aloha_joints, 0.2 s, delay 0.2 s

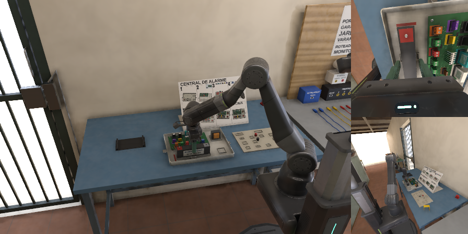R joints -63 40 85 0 55 153, 349 419 883, 0 0 -100, 100 0 0, 50. Torso joints 410. Base. Camera -752 668 1771, 84 -12 -53, -17 -99 -3
[-1.095, 0.691, 1.487, -0.002, 0.960, 2.670, 0.45, 0.410, 0.000, 0.000, 0.000]

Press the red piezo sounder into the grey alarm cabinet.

[-1.043, 0.605, 1.514, -0.010, 1.014, 2.553, 0.45, 0.410, 0.000, 0.000, 0.000]
